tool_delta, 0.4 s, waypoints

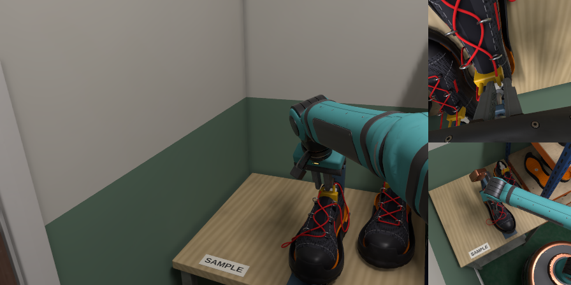R 245 462 848, 22 91 35, -85 0 53, 13. Camera 615, -2 36 93, 100 7 0

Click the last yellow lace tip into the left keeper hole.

R508501491500449500500
